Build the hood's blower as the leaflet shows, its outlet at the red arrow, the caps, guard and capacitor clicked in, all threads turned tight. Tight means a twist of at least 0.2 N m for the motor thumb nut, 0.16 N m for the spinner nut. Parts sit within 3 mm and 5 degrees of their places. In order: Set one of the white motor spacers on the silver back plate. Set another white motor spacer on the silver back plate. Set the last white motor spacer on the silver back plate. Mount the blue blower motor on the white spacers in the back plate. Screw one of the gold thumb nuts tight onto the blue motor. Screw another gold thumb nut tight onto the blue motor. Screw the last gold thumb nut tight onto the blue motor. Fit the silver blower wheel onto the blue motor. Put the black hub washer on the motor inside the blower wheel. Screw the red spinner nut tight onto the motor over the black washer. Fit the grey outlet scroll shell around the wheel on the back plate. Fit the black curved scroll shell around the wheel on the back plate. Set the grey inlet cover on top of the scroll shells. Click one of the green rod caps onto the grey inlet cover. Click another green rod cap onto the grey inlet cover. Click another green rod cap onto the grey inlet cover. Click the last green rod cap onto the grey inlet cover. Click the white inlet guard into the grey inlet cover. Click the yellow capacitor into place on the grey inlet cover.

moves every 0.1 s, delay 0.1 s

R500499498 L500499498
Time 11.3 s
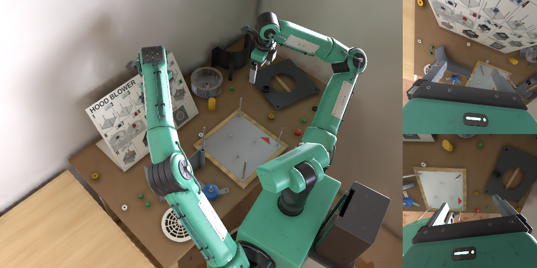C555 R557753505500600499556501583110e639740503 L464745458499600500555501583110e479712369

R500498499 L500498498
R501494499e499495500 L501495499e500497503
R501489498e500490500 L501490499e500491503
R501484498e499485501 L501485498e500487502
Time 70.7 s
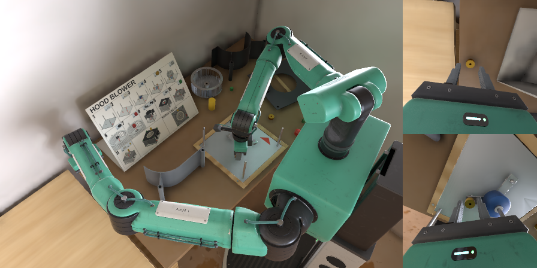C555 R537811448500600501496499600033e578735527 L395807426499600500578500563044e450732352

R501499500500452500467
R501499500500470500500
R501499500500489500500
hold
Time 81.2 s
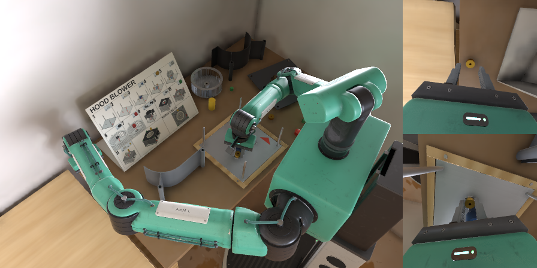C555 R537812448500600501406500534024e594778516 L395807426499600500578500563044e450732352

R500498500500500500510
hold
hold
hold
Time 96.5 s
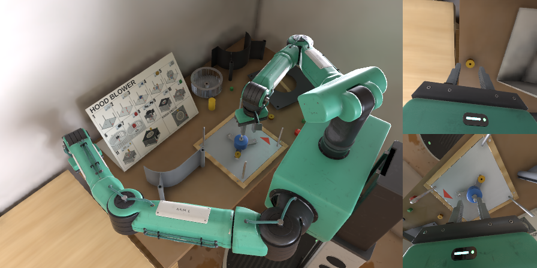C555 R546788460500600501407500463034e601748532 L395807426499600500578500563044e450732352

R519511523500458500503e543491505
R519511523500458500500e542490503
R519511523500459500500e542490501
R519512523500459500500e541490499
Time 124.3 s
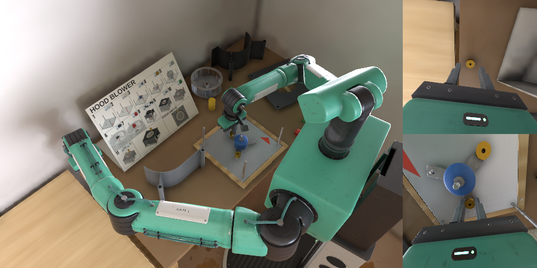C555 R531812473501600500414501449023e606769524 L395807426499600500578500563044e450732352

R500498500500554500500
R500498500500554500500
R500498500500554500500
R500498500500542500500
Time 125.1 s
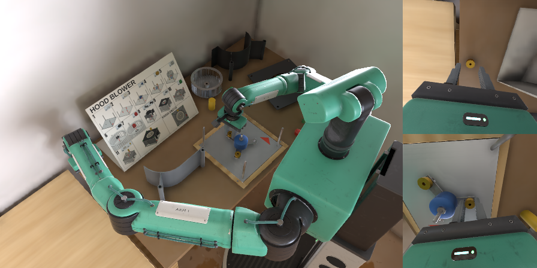C555 R531812473500600500422500562023e608779519 L395807426499600500578500563044e450732352

hold
hold
hold
R501500499500496500500
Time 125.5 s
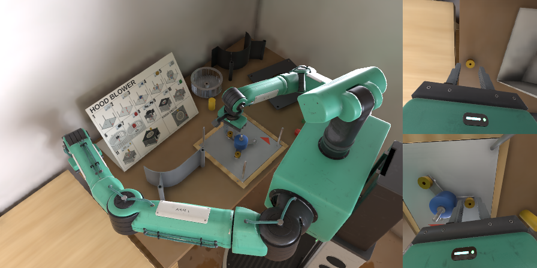C555 R531812473500600500421500562033e608779519 L395807426499600500578500563044e450732352

R500500499501477500500
R500499499501457500500
R501499500500448500500
R501499500500447500500
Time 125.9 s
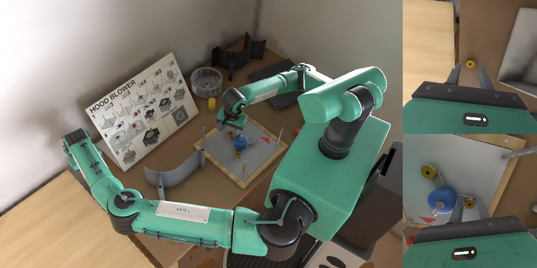C555 R530812473500600501405500532033e607776521 L395807426499600500578500563044e450732352

R501499499500446500500
R501499499500446500500
R501499499500447500500e497484508
R501499500500447500500
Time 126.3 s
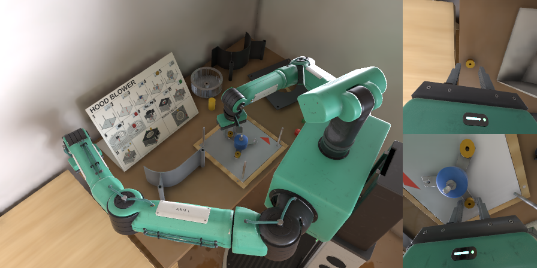C555 R531812473501600500412501452033e606770524 L395807426499600500578500563044e450732352

R501499500500446500500
R500500499500446501500
R501499499500446501500
R501499499500446500500
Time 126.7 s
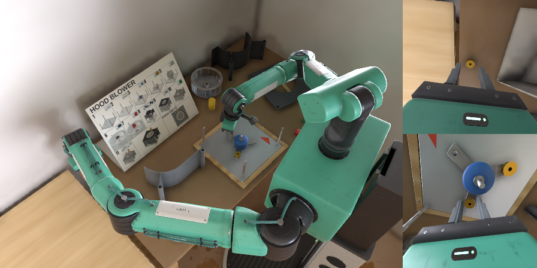C555 R531812473501600501474501403033e605764527 L395807426499600500578500563044e450732352

R501499499500447500500
R500499500500447500500
R501499500500446500500
R501499499500446500500
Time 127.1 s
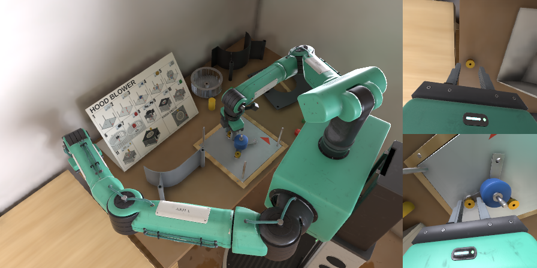C555 R531812473500600501553501415033e604759529 L395807426499600500578500563044e450732352

R500499499500446500500
R501500499500447500500e496488504
R501499499500446500500
R501499499500446500500
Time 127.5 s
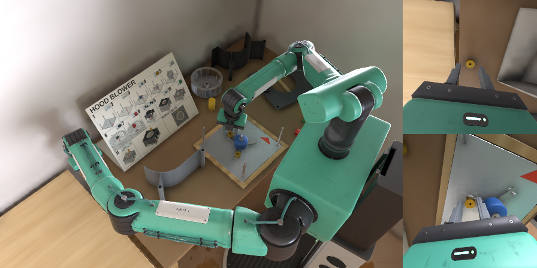C555 R531812473500600501598500480033e603754530 L395807426499600500578500563044e450732352

R500499499500446500500
R501499500500446500500
R501499500500447500500
R500499500500447500500
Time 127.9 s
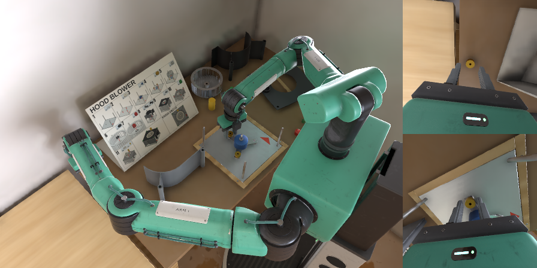C555 R531812473500600501575500566033e602749532 L395807426499600500578500563044e450732352

R501499499500446500500
R501499499500446500500
R501500499500446500500e495488502
R500499500500450500467
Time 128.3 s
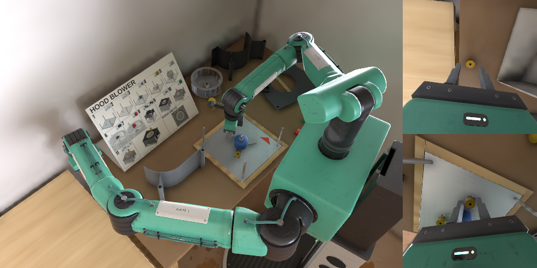C555 R531812473500600500503500600033e600745532 L395807426499600500578500563044e450732352

R500499500500469500500
R501499499
hold
R501499499500504500500
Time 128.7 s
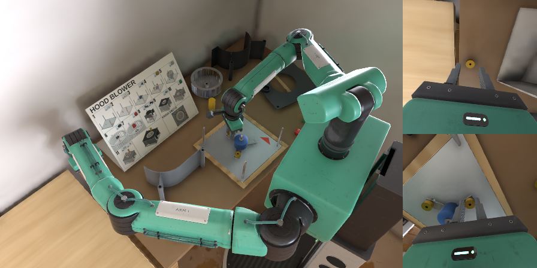C555 R530812473500600500465500594023e600743533 L395807426499600500578500563044e450732352

R501499499500523500500
R501499499500543500500
R501499499500552500500
R501499499500553500500
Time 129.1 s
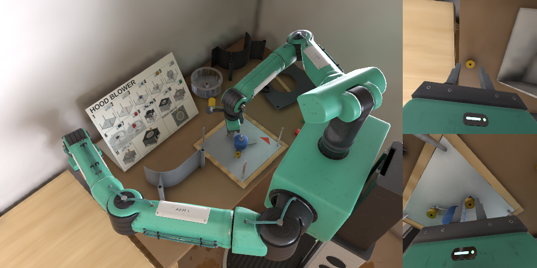C555 R530812473500600500509500600023e601746532 L395807426499600500578500563044e450732352

R501499499500554500500
R501499499500554500500
R501499498500554500500
R501499498500554500500e500507498
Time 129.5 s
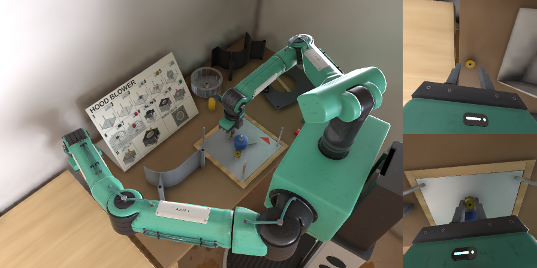C555 R530812474500600501572500569023e602749532 L395807426499600500578500563044e450732352

R501499498500553500500
R501499498500553500500
R501499498499554500500
R500499498499554500500
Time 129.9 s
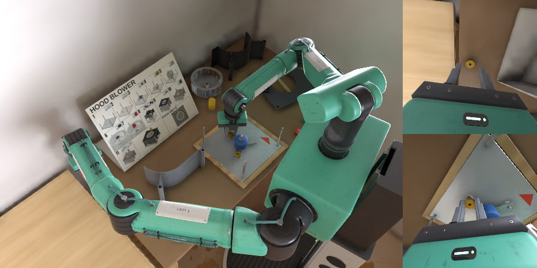C555 R531812474500600501600500495023e603753531 L395807426499600500578500563044e450732352

R500499498500554500500
R500499498500554500500
R500499498499553500500
R500499499499553500500e501509496
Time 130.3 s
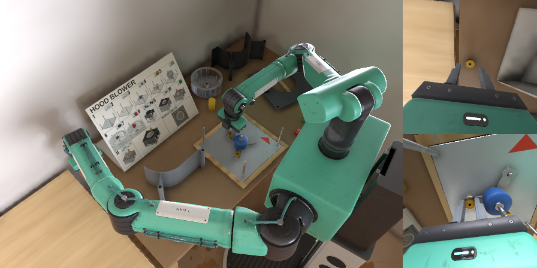C555 R531812474500600501565501424023e604758529 L395807426499600500578500563044e450732352

R500499499500554500500
R500499499500554500500
R500499499500554500500
R500499499500554500500
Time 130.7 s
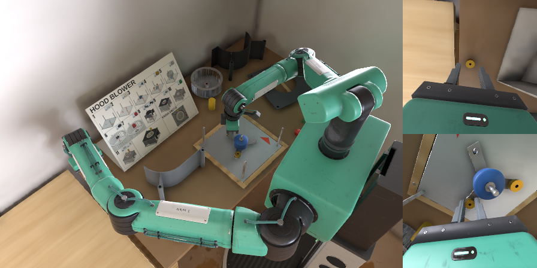C555 R531812473501600501479501402023e605764527 L395807426499600500578500563044e450732352

R500499499500554500500
R500499499500554500500
R500499500500555500500e501511495
R500499499500555500500
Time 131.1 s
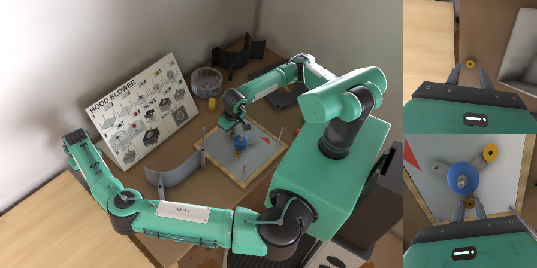C555 R531812473501600501421501439025e606769525 L395807426499600500578500563044e450732352

R500499499500555500500
R500499499500555500500
R500499499500555500500
R500499499500551500500
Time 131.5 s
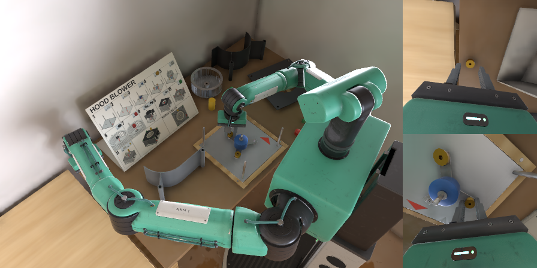C555 R531812473501600500404501527025e607776521 L395807426499600500578500563044e450732352

R500499500500532500500
R501499500500512500500
hold
hold
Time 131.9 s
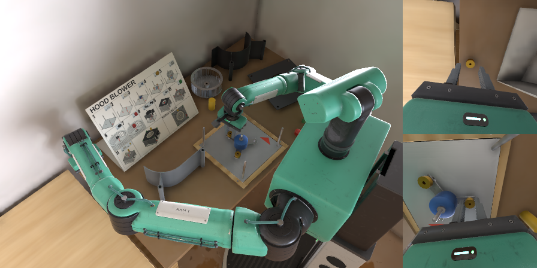C555 R531812473501600500421501561024e608779519 L395807426499600500578500563044e450732352

R500500500500500500511
hold
R501499499
R501499499
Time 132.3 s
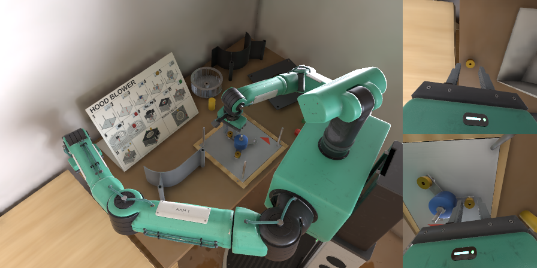C555 R531812473501600500421501561034e608779519 L395807426499600500578500563044e450732352

hold
hold
R501487499 L501508499500491500500
R501475500 L501516499500483500500
R500470503e490483509 L502519499500487500500
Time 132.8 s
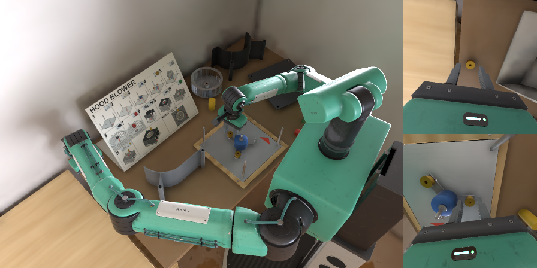C555 R531809473501600500421500561034e607778519 L395809426500600500572500570044e450733352

R498472508500499500500e493473515 L501515500500494500460
R493478525500496500500e499472515 L501509499500498500460
R487485541500494500500 L501502499500500500462
R485491549500493500500
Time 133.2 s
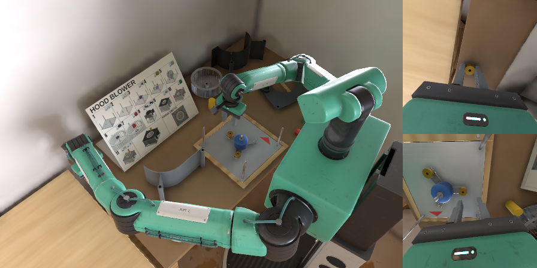C555 R528798481501600500419501558034e605768525 L395815426500600500565500576024e451737354

R484494551500493500500
R484496551501493500500
R484497551501493501504
R484497551501493501500
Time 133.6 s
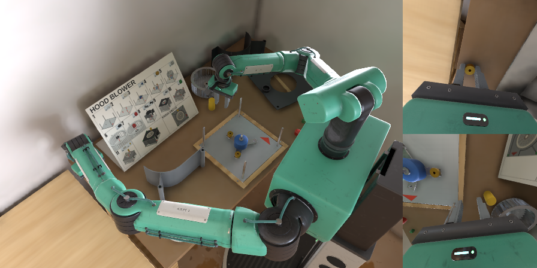C555 R521796504501600500413501549035e608762528 L395815426500600500565500576024e451737354

R484497551501493500505
R483497551501493500500
R483497551501493501505
R483499551501494501500
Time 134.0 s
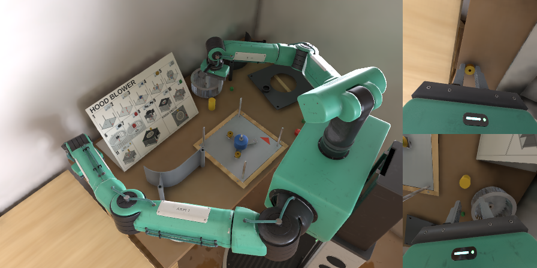C555 R513795530501600500408501538049e604756530 L395815426500600500565500576024e451737354

R484503549501494500500
R487508538501495500500
R492512525501496501500
R496509511
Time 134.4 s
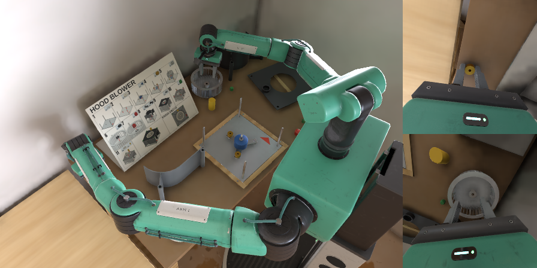C555 R508798547501600500405501531049e598755529 L395815426500600500565500576024e451737354

hold
hold
R501499499
L501497499
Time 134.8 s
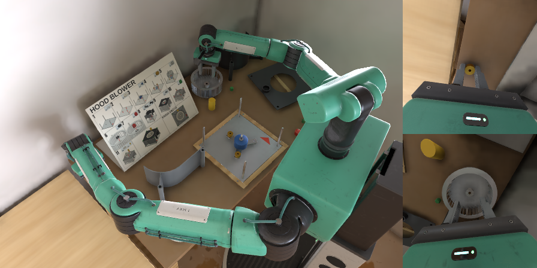C555 R508799548500600500405500531049e598755529 L395815426500600500565500576024e451737354

L501486499
L502472500e499484499
L506458500500499500500
L513450502500498500500
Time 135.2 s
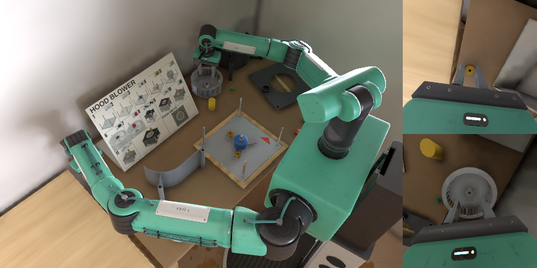C555 R508799548500600500405500531049e598754529 L396804426499600500565500576024e450730351

L525453505500497500500
Re497501499 L535461508500495500500e498478490
L545473511500493499500e499481494
L551483513500492499500
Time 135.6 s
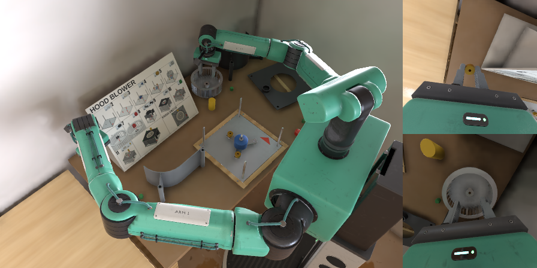C555 R508799548500600500405500531049e598755529 L408789429499600500560501580024e449722346

L553491513500492499500
L553494513500491499500
L554496513500491499500
L555495514500492499500e502493510
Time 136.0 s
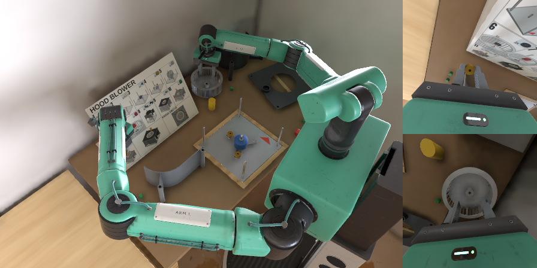C555 R508799548500600500405500531049e598755529 L431785434499600500549501587024e449717343

L555495514500492499500
L554495513500491500500
L554495513500491500500
L554496513500492499500
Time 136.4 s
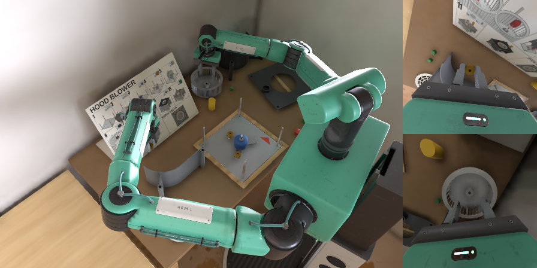C555 R508799548500600500405500531049e598755529 L454783440499600500538501593024e450714347

L554496513500492499500e505494525
L554495513500492500500
L554495513500492500500
L553496513500492499500
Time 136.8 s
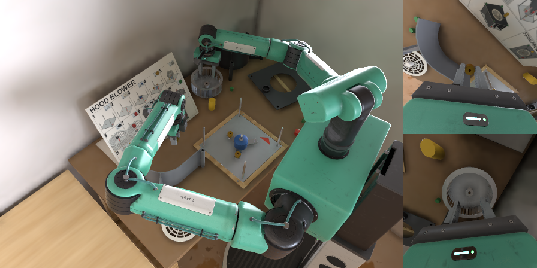C555 R508799548500600500405500531049e598755529 L481782447499600500524501597024e453711360

L553494513501492499500
L553494512501492500500
L554495512500491500500e515495535
L553495513500491500500e518494537
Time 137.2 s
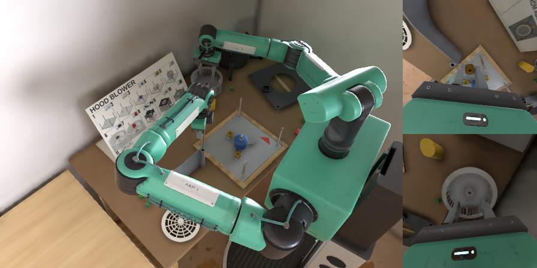C555 R508799548500600500405500531049e598755529 L502780452499600500513500599024e456710370

L553495513500492500500e520495537
L553495512500492499500e521496535
L553495512501492499500
L552496513501492500500
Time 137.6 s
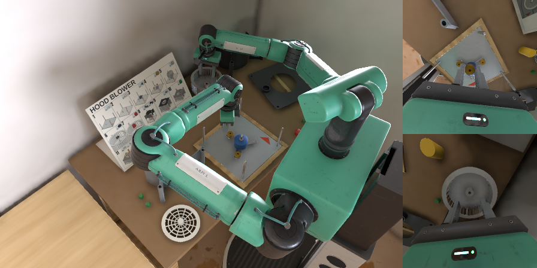C555 R508799548500600500405500531049e598755529 L528778459499600500499500600024e468707390

L550501512500492500500
L547508511500493500500
L540517509501494500500
L531526506501495500500
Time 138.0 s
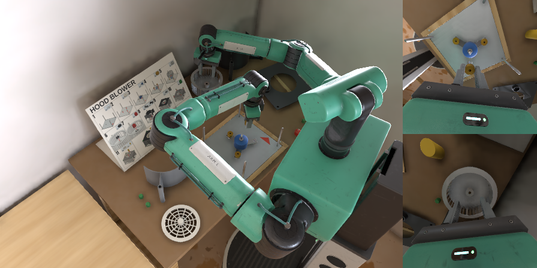C555 R508799548500600500405500531049e598755529 L546781464499600500489500599024e478707401

L521532503500497499500
L513534502500498499500e511518512
L506534500
L502532499
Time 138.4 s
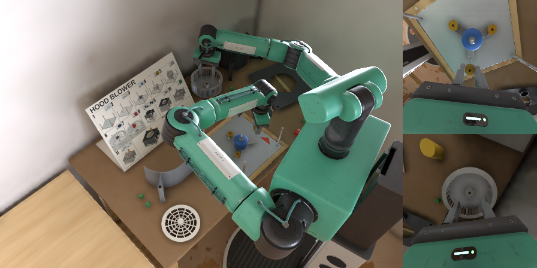C555 R508799548500600500405500531049e598755529 L555795466499600499484500599024e485715409

L501528498501500500500
L501523498
L501513499
L500504499
